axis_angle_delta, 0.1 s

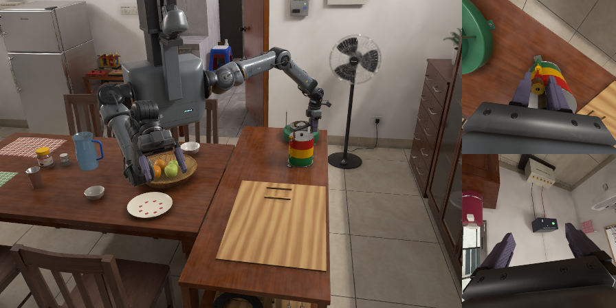R 674 -224 567, 78 0 -62, 0 100 0, 94. L -45 849 189, 1 0 -100, 95 -30 1, 30. Base. Camera 1670 -490 1144, -80 38 -46, 44 90 -3

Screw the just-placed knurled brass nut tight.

right position: 0.0 0.0 0.0
left position: -0.5 0.0 0.0; rotation: 0.00 0.00 1.00 28.5; gripper: 3.8
base: 0.0 0.0 0.0
